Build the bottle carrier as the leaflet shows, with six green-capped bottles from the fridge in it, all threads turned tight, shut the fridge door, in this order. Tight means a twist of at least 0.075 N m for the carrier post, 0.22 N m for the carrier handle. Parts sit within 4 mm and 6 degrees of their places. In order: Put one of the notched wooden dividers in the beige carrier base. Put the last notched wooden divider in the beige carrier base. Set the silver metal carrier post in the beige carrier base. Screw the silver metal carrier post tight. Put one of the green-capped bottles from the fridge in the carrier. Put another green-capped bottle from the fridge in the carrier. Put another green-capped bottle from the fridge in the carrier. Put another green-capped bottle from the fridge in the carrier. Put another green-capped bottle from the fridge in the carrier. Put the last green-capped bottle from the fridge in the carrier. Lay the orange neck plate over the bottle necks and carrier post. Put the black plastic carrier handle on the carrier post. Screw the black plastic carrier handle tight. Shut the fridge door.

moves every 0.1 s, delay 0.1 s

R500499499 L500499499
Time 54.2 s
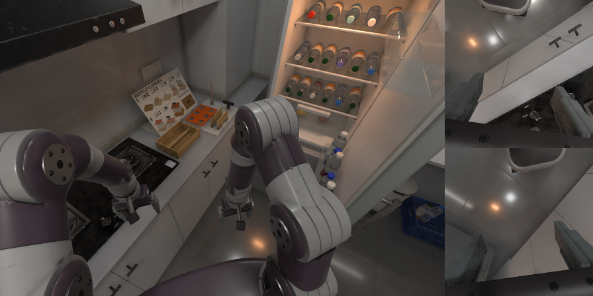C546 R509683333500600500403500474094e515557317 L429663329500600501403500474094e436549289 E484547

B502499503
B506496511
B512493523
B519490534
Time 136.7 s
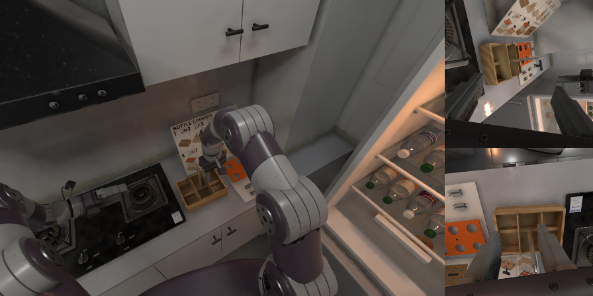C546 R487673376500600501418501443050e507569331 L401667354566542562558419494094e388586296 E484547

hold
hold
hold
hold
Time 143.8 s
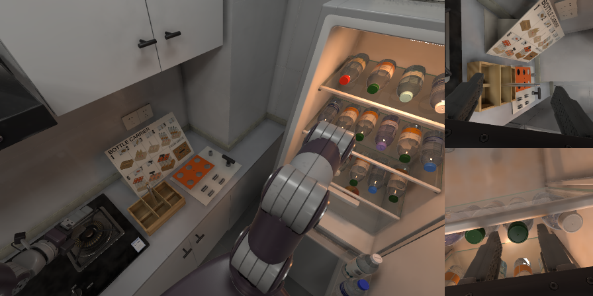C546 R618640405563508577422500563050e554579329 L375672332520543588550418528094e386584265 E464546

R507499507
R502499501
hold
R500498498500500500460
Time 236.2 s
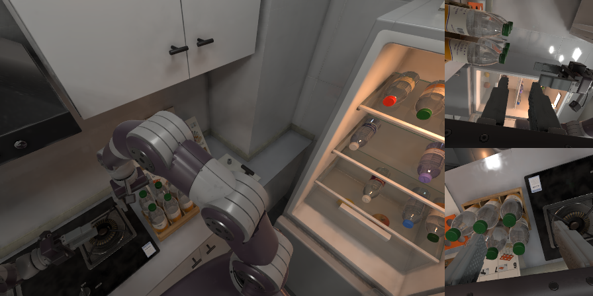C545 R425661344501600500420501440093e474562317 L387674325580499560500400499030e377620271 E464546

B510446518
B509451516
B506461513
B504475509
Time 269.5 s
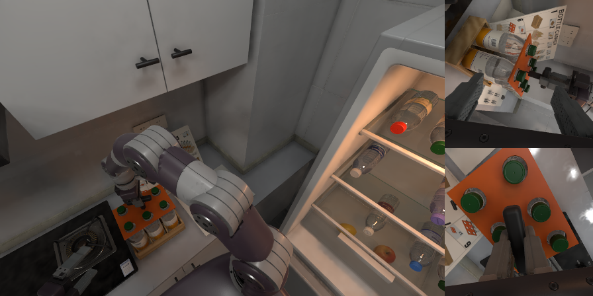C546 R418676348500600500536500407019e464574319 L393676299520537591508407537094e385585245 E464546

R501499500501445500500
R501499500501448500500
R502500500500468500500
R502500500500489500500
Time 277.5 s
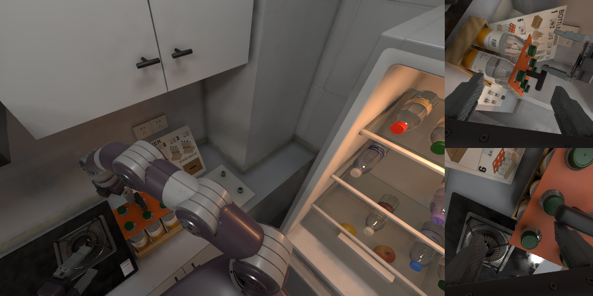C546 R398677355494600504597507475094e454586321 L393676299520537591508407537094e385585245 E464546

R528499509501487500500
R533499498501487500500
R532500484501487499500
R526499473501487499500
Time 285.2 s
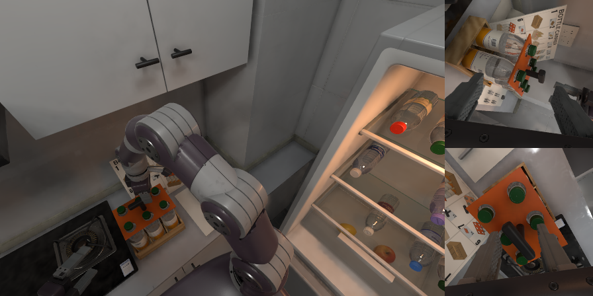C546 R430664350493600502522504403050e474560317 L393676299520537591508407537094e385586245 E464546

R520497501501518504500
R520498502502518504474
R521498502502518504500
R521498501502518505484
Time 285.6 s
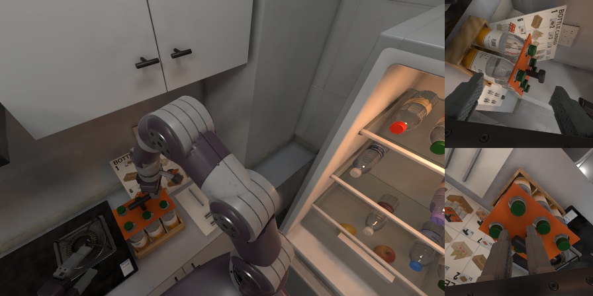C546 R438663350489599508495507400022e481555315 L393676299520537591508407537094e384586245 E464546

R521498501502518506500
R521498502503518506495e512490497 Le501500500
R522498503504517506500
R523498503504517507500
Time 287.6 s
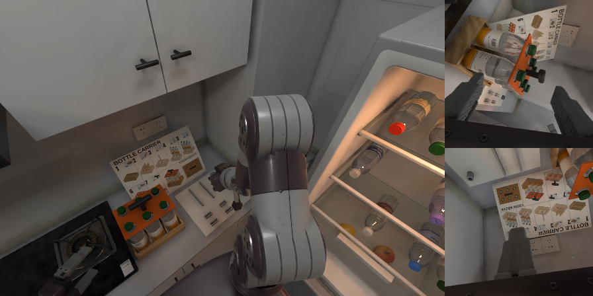C546 R489654363459570558418499443000e515547306 L393677300520537591508407537094e385587245 E464546

B500503500
B499511500
B498523500
B497535500
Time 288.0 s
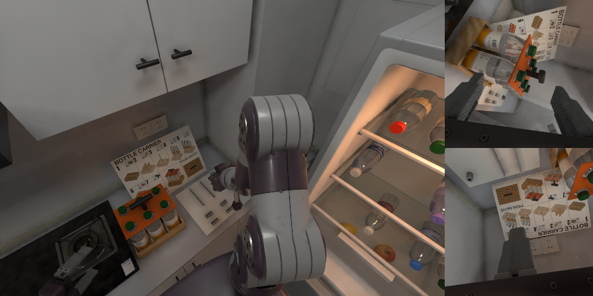C546 R488654363459571558418499443000e515547306 L392676299520538590508407537094e384586244 E464546

B497545500
B496553501
B495559501
B495563500
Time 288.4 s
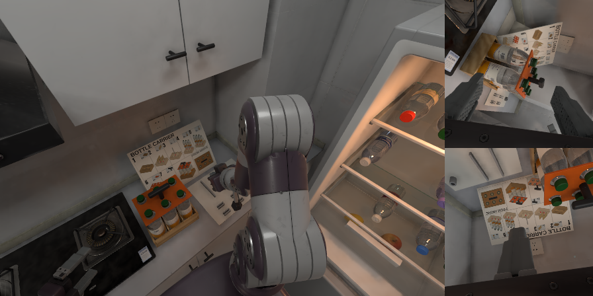C546 R489653363459571558418500443000e518547308 L392677299520537591508407537094e387587247 E464546

B495564500
B495563501
B496559501
B496553500
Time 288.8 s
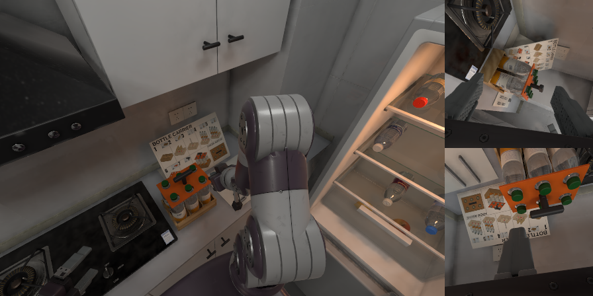C546 R489653363460571558418500443000e518547309 L393677300520537591508407537094e388586247 E464546

B496545500
B497535500
B499523500
B499511500
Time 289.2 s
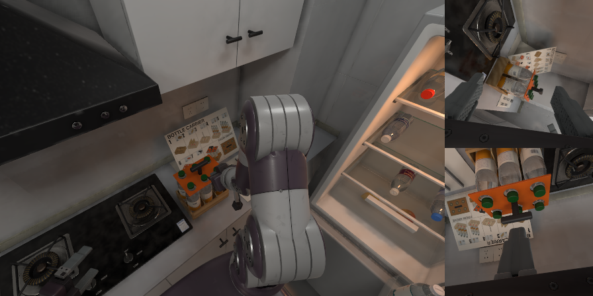C546 R490653364460570558418500443000e518547309 L394677300520537591508407536094e388586247 E464546

B499503497
B497501491
B494502482
B491503472
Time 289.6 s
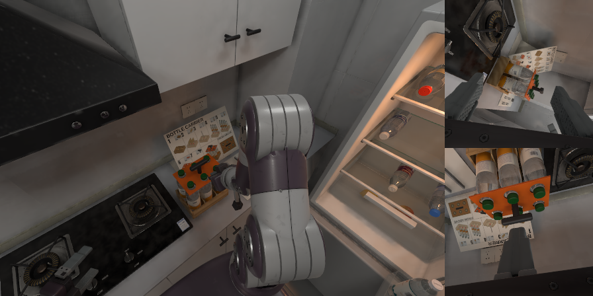C546 R489654363459571558418499443000e515547306 L393677299520538590508407537094e385586244 E464546

B489504463
B487506456
B485507448
B483507441
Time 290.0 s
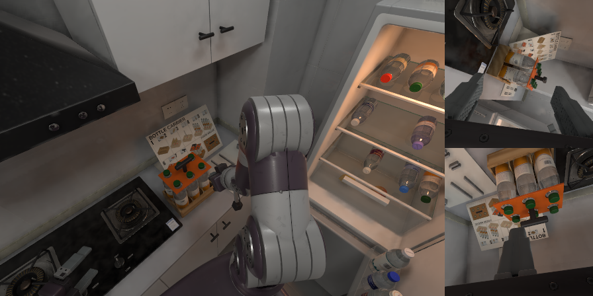C546 R489653363459570558418500443000e514547308 L393677300520537591508407537094e385586244 E464546

B481508435
B479509430
B478510426
B477510423
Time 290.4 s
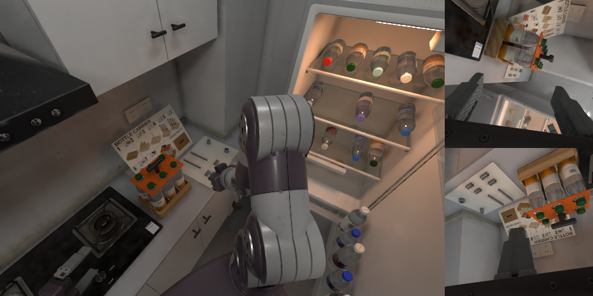C546 R489654363459571558418500443000e513547308 L393677299520538591508407537094e385586243 E464546

B476511420
B476511418
B476511418
B476511419
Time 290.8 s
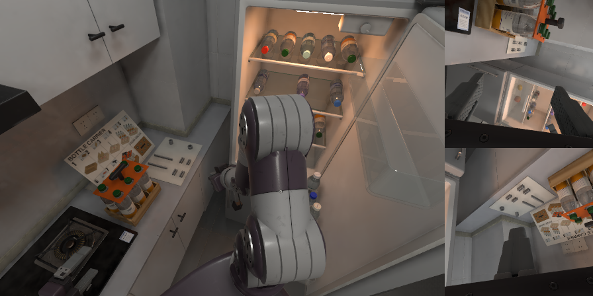C546 R489653363459570558418500443000e513547308 L393676300520538591508407537094e384586243 E464546

B476511420
B477510423
B479510427
B480509431
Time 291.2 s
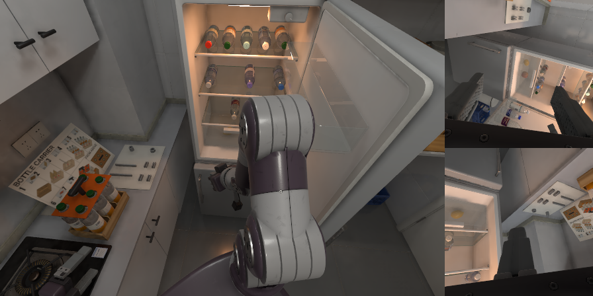C546 R489653363459570558418500443000e513547308 L392676300520537591508407537094e384586244 E464546

B481508436
B483507443
B485507450
B487506457
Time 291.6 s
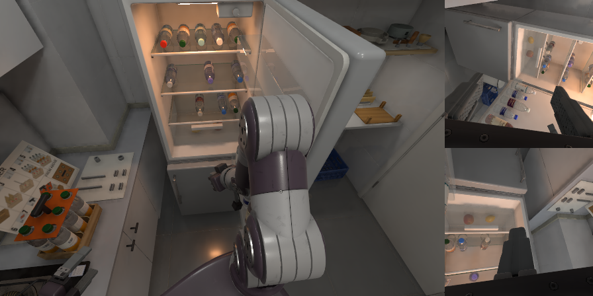C546 R489653363459570558418500443000e514547308 L392676300520537591508407537094e384586244 E464546

B490504465
B492503474
B495502483
B497501491
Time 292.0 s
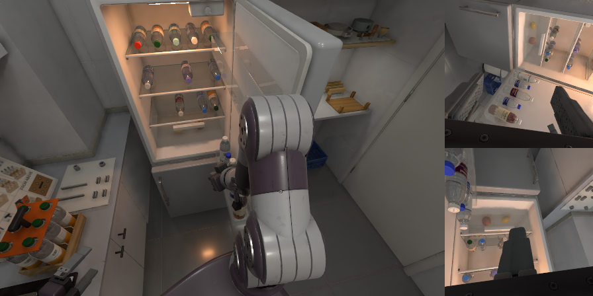C546 R489653363459570558418500443000e515547307 L393676300520537591508407537094e385586245 E464546

hold
hold
R510501493501499501500e506504493
R521503485501497502500
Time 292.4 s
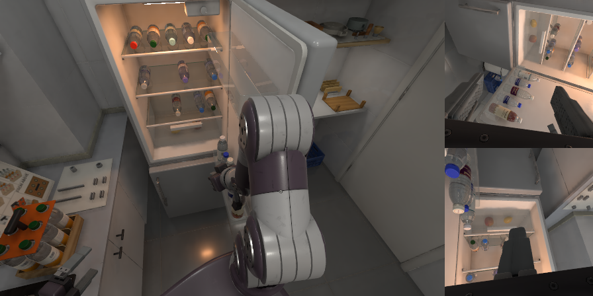C546 R490653363459570558418500443000e515547306 L393676300520538591508407537094e385586245 E464546

R531504477501496502500
R537503472502495503500
R541502470503496503500
R543500471503497503500
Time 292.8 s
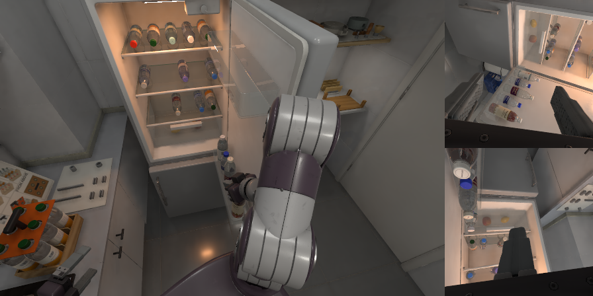C546 R503654353453567557422498438000e524547305 L393675300520537591508407537094e385585245 E464546

R545498475503497503500e538504489
R548496479503498502500e533504482
R550493484504498501500
R551491489504498502500
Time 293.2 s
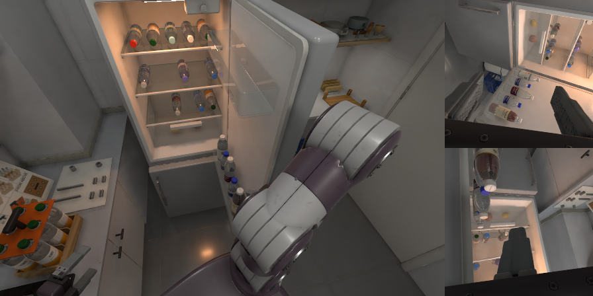C546 R523652342448561560424499435000e539548300 L393675300520537591508407537094e385585245 E464546

R552491496503498502500
R552489503503497502500
R549487512504497503500
R545485521505497504500
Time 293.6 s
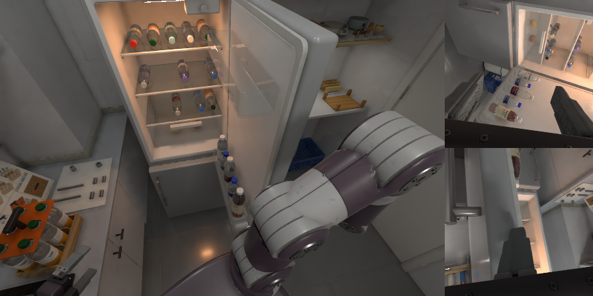C546 R544647342444556561427500432000e552550297 L392675300520537591508407537094e385585245 E464546

R537483531506497505500
R527481540506497505500
R512481547506496506500
R500481550506496506500
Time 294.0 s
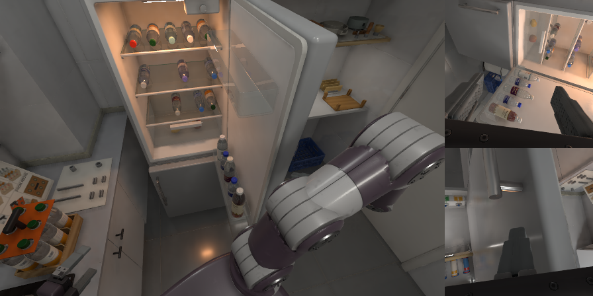C546 R558640356436547561431500428000e560555303 L392675300520537591508407537094e385585245 E464546

R492483547506497506500
R488485542505498505500
R489488532504498504500
R491491522503499503500
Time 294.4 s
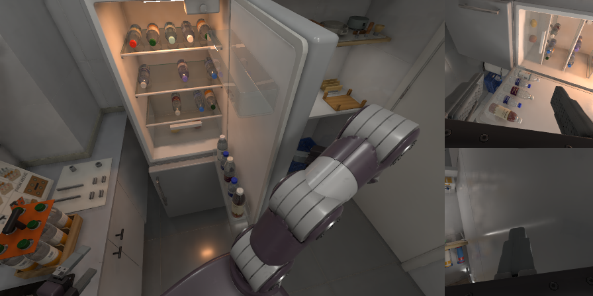C546 R555634374430537560435500424000e560558313 L392675299520538591508407537094e385585244 E464546

R495495512502500502500
hold
hold
hold
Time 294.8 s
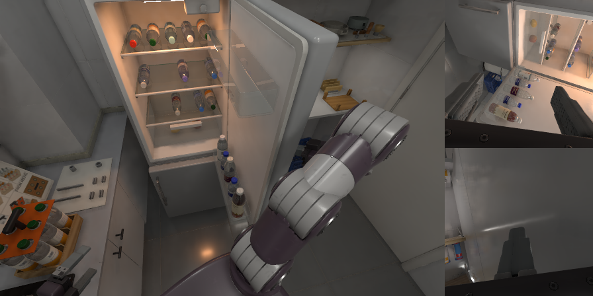C546 R554632379428534561435500424000e560560317 L392675300520538591508407537094e385585245 E464546

hold
hold
R499499498
hold
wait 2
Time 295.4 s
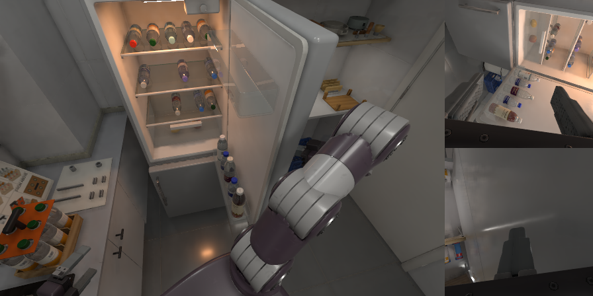C546 R554632379428534561435500424000e560559316 L392675300520538591508407537094e385585245 E464546

R494499498
R489499497
R487499496
R487499496
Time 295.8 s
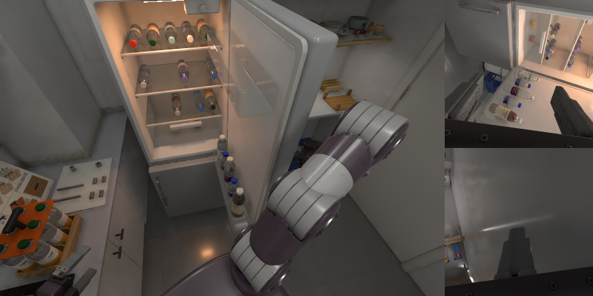C546 R551632378428534561435500424000e558558316 L392675300520538591508407537094e385585245 E464546

R488498496
R488499496501500500500
R488499496
R486499496
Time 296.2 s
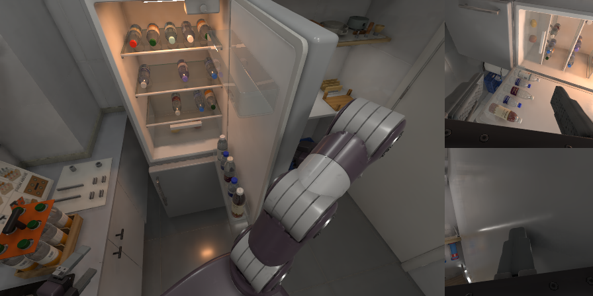C546 R545632377429534562435500424000e556557315 L392675300520538591508407537094e385585245 E464546

R482499495500500500500
R479499495
R477499494501501501500
R474499494
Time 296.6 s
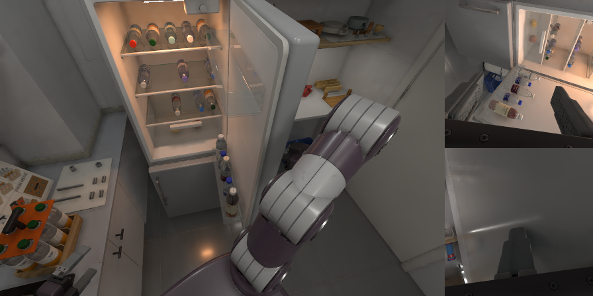C546 R538632375429533562434500425000e552554315 L392675300520538591508407537094e385585245 E464546

R469499494501501501500
R462499494501502501500
R457499495501503501500
R453499496501502501500
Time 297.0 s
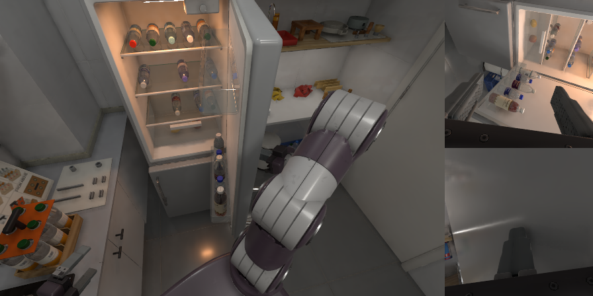C546 R523632374431531565432500427000e545552314 L392675300520538591508407537094e385585245 E464546

R451499498501502501500
R452499501501503501500
R453499503501503501500
R453499504502502502500
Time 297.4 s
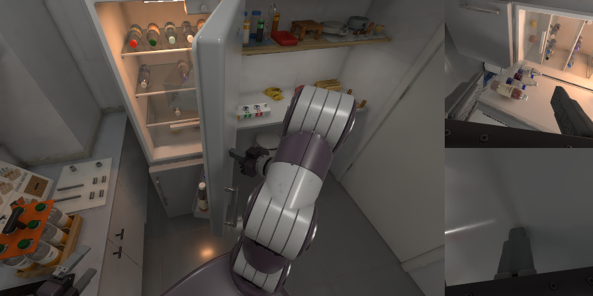C546 R503632374433530568428500430000e534549314 L393675300520538591508407537094e386585245 E464546

R453499507502502502500
R454499510501503501500
R455499512501503501500
R455498513502503502500
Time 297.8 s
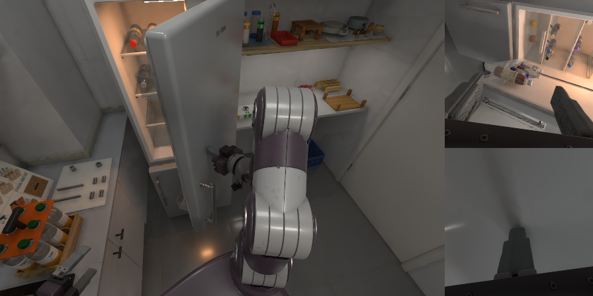C546 R483632378436528571426500433000e521550316 L393675300520538591508407537094e385585245 E464546

R455498516502503502500
R456498518502503501500
R457498520501503501500
R457498522501503502500
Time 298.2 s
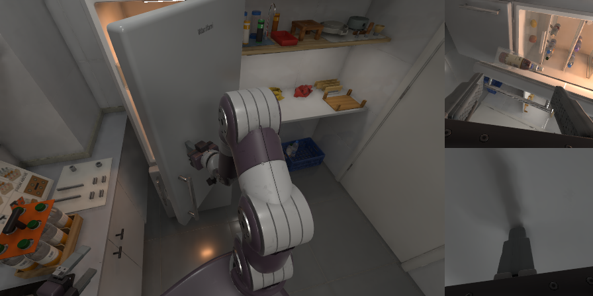C546 R463632385439525575423501436000e508552319 L393675300520538591508407537094e386585245 E464546

R458498524502503502500
R460497526502503501500
R462497528501503501500
R463498530501503501500
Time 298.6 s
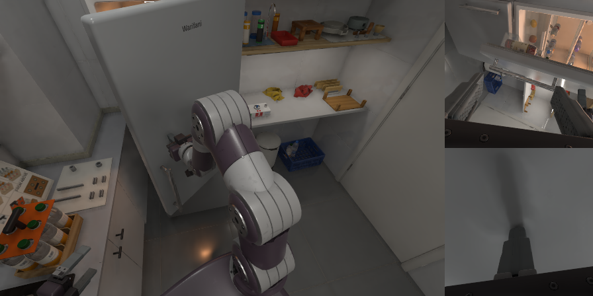C546 R446632396441523578420501440000e497557323 L393675300520538591508407537094e386585245 E464546

R464498532502503501500
R466497533502503502500
R468497535502503502500
R469497537502503501500
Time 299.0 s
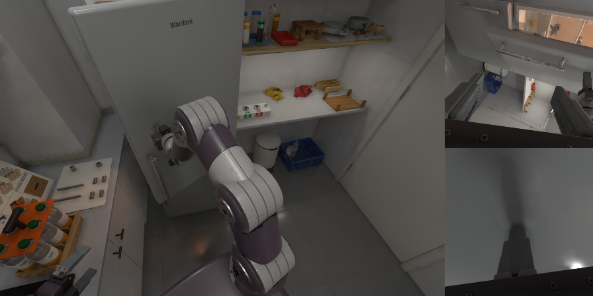C546 R430632410444520581418500443000e487563328 L393675300520538591508407537094e386585245 E464546

R471497538501503501500
R473497538501503501500
R476497538502503501500
R479497536502503501500
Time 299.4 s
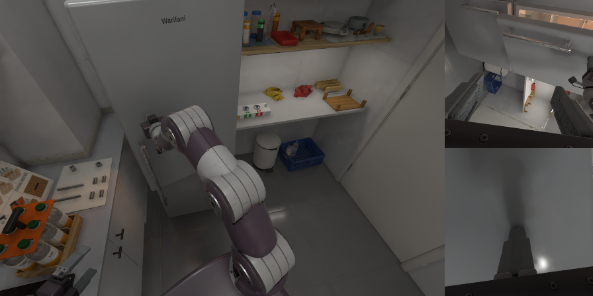C546 R418632426448518583415500447000e480573335 L393675299520538591508407537094e386585244 E464546

R483497533502503501500
R486497529
R490497525501502501500
R493497521501502501500
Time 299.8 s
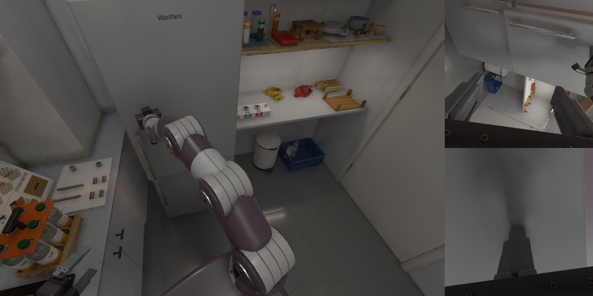C546 R410632440450517585414501450000e475585341 L393675299520538591508407537094e386585244 E464546

R495498519501502501500
R495498518
R497498515501501501500
R499497512
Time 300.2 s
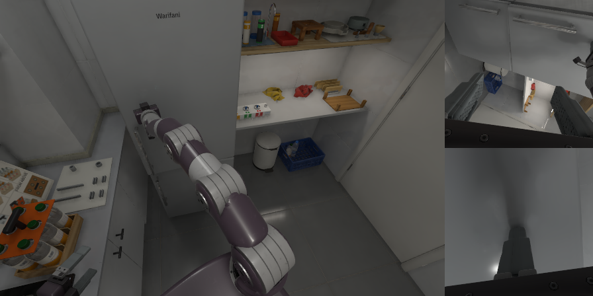C546 R407632447452516586413500452000e472594345 L393675299520537591508407537094e386585244 E464546

R500498510501501501500
R500498509
R499498508501501500500
R499498507
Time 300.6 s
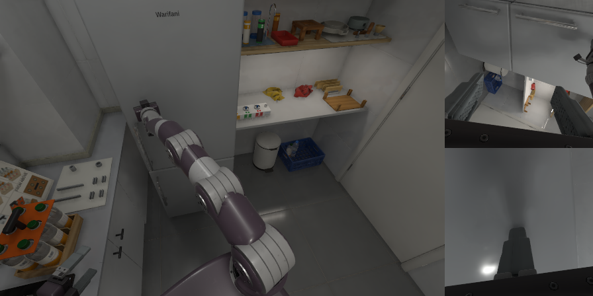C546 R406632452453514587412500453000e472601347 L393675299520537591508407537094e386585244 E464546

R500499504
hold
hold
hold
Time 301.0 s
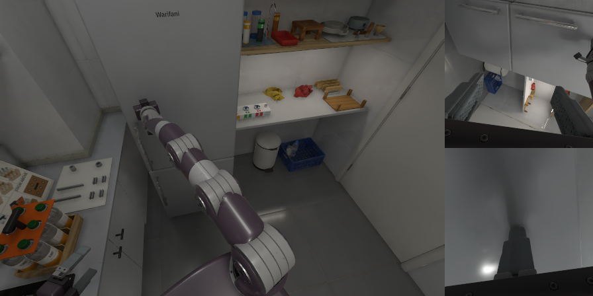C546 R405632454454514587412500453000e471605348 L393675299520537591508407537094e386585244 E464546

hold
hold
R504499500
hold
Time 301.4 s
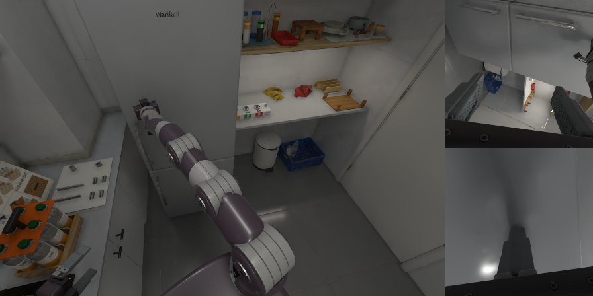C546 R405632454454514587412501453000e471605348 L393675299520537591508407537094e386585244 E464546

hold
hold
R508500491
R512502481500500500519
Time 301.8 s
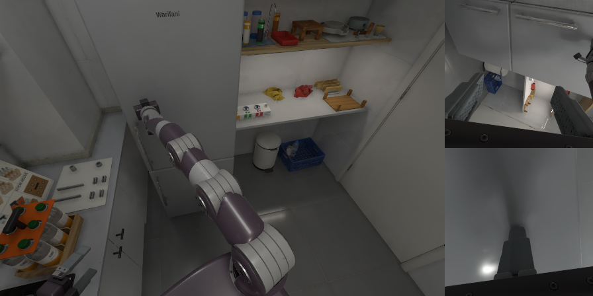C546 R406632454454514587412501453000e472605348 L393675299520537591508407537094e386585244 E464546

R515503470
R517504463500500501540
R518505459500500501534
R519506460499500500534
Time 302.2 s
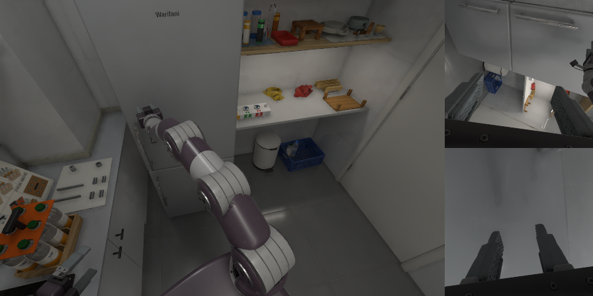C546 R412634440453513587412500453053e474590343 L393675299520537591508407537094e386585244 E464546

R518506463
R516506467500501500514
R512504474
R509503482500500500500
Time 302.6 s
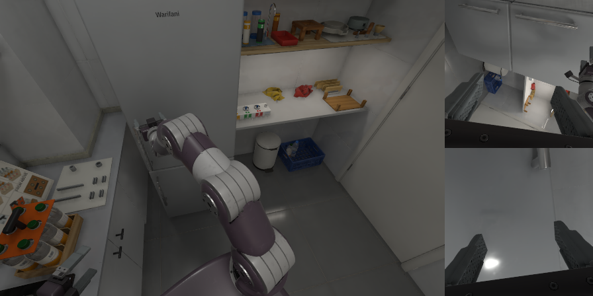C546 R419636425454514588412500453094e476579336 L393675299520537591508407537094e386585244 E464546

R505501491
hold
R501499499
hold
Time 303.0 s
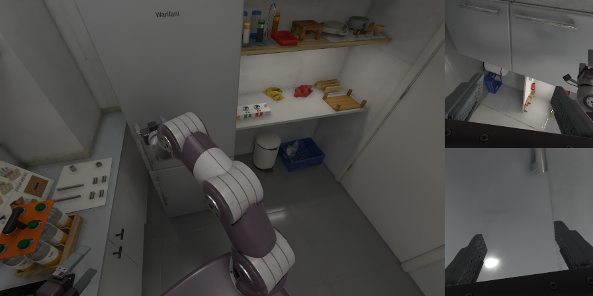C546 R420637422454514587412500453094e477577334 L393675299520537591508407537094e386585244 E464546

hold
hold
R501499499
hold
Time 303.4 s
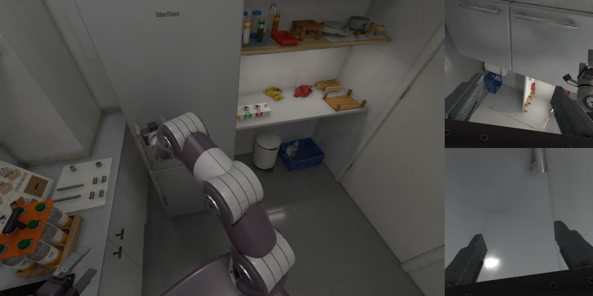C546 R420637422454514588412500453094e477577334 L393675299520537591508407537094e386585244 E464546

hold
hold
hold
